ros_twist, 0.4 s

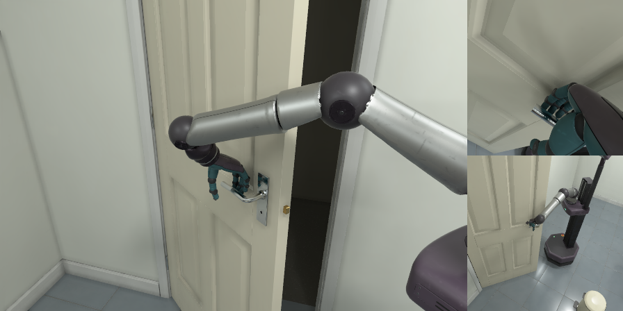R 593 297 1011, 1 -4 -100, 13 -99 4, 50, tips 15 14 125, 21 79 125, 4 79 126, -12 80 122, -27 82 109. Camera -94 657 1467, 80 -44 -41, -49 -87 0

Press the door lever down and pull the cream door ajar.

twist: {linear: {x: -0.002, y: 0.015, z: 0.064}, angular: {x: 0.00, y: 0.00, z: -0.02}}
gripper: {position: 0.050}
thumb: {thumb_x: 0.000, thumb_y: 0.000, thumb_z: 0.000}
index: {index_x: 0.000, index_y: 0.000, index_z: 0.000}
middle: {middle_x: 0.000, middle_y: 0.003, middle_z: 0.000}
ring: {ring_x: 0.000, ring_y: 0.000, ring_z: 0.000}
little: {little_x: 0.000, little_y: 0.000, little_z: 0.000}
